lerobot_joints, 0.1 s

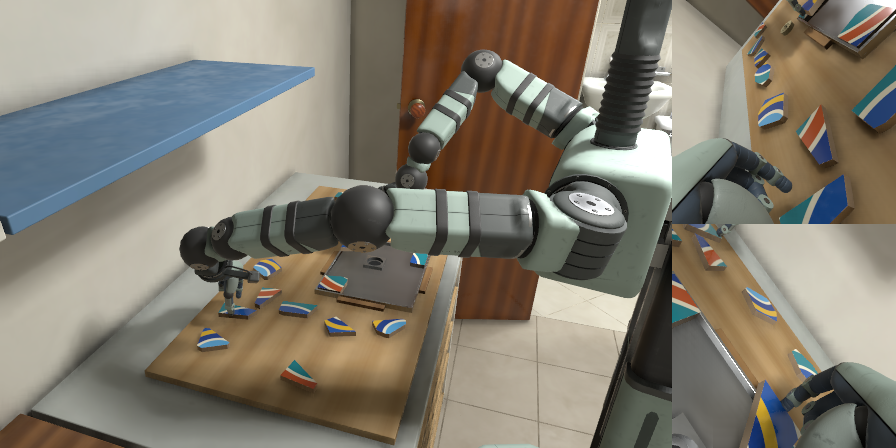R joints 119 12 45 109 31 26 -19, 529 -20 51, 10 6 -99, 94 32 12, 36, tips 12 6 105, 13 70 105, 6 38 53, -8 36 47. L joints 100 31 34 43 3 -59 -94, 637 297 46, 0 0 -100, -40 92 0, 26, tips 13 -12 105, 13 -65 105, 5 -37 62, -8 -34 56. Torso joints 721. Base. Camera 67 920 639, 43 -78 -46, -88 -48 0
{"right_j1.pos": 118.6, "right_j2.pos": 11.8, "right_j3.pos": 44.8, "right_j4.pos": 108.7, "right_j5.pos": 31.1, "right_j6.pos": 26.3, "right_j7.pos": -18.5, "right_grip.pos": 44, "right_thumb_x.pos": 12.4, "right_thumb_y.pos": 5.8, "right_thumb_z.pos": 104.6, "right_index_x.pos": 12.7, "right_index_y.pos": 70.0, "right_index_z.pos": 105.4, "right_middle_x.pos": 5.7, "right_middle_y.pos": 38.1, "right_middle_z.pos": 53.1, "right_ring_x.pos": -8.2, "right_ring_y.pos": 35.6, "right_ring_z.pos": 46.8, "left_j1.pos": 100.5, "left_j2.pos": 31.1, "left_j3.pos": 34.0, "left_j4.pos": 42.9, "left_j5.pos": 3.3, "left_j6.pos": -58.7, "left_j7.pos": -93.6, "left_grip.pos": 32, "left_thumb_x.pos": 13.0, "left_thumb_y.pos": -12.4, "left_thumb_z.pos": 104.6, "left_index_x.pos": 12.9, "left_index_y.pos": -65.5, "left_index_z.pos": 105.1, "left_middle_x.pos": 5.3, "left_middle_y.pos": -36.6, "left_middle_z.pos": 62.0, "left_ring_x.pos": -8.5, "left_ring_y.pos": -33.6, "left_ring_z.pos": 55.9, "t1.pos": 720.5, "forward.pos": 0.0, "left.pos": 0.0, "turn_left.pos": 0.0}

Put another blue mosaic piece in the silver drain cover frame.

{"right_j1.pos": 118.1, "right_j2.pos": 10.8, "right_j3.pos": 44.9, "right_j4.pos": 107.5, "right_j5.pos": 31.9, "right_j6.pos": 25.4, "right_j7.pos": -17.7, "right_grip.pos": 25, "right_thumb_x.pos": 12.8, "right_thumb_y.pos": 20.9, "right_thumb_z.pos": 103.6, "right_index_x.pos": 13.9, "right_index_y.pos": 55.1, "right_index_z.pos": 104.4, "right_middle_x.pos": 5.7, "right_middle_y.pos": 38.2, "right_middle_z.pos": 53.0, "right_ring_x.pos": -8.2, "right_ring_y.pos": 35.6, "right_ring_z.pos": 46.7, "left_j1.pos": 100.4, "left_j2.pos": 31.2, "left_j3.pos": 34.0, "left_j4.pos": 43.1, "left_j5.pos": 3.2, "left_j6.pos": -58.6, "left_j7.pos": -93.6, "left_grip.pos": 31, "left_thumb_x.pos": 12.8, "left_thumb_y.pos": -11.9, "left_thumb_z.pos": 104.6, "left_index_x.pos": 12.9, "left_index_y.pos": -65.5, "left_index_z.pos": 105.0, "left_middle_x.pos": 5.1, "left_middle_y.pos": -36.6, "left_middle_z.pos": 62.5, "left_ring_x.pos": -8.5, "left_ring_y.pos": -33.0, "left_ring_z.pos": 55.4, "t1.pos": 720.5, "forward.pos": 0.0, "left.pos": -0.2, "turn_left.pos": 0.0}
